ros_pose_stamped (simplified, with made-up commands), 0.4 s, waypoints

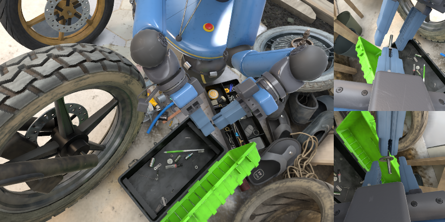R 492 463 468, -11 79 -60, 29 60 74, 35. L 457 481 473, 84 -17 -52, -46 -71 -53, 4. Camera 689 510 949, -29 -26 -92, -75 66 6
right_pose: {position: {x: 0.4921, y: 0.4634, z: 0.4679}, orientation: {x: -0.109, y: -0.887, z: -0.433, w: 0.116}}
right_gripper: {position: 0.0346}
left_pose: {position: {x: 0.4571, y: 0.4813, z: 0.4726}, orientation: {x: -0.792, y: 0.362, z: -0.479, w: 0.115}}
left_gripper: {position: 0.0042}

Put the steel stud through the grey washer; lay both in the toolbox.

right_pose: {position: {x: 0.5160, y: 0.4389, z: 0.4825}, orientation: {x: -0.109, y: -0.887, z: -0.434, w: 0.116}}
left_pose: {position: {x: 0.4598, y: 0.4819, z: 0.4687}, orientation: {x: -0.794, y: 0.360, z: -0.477, w: 0.113}}
left_gripper: {position: 0.0000}
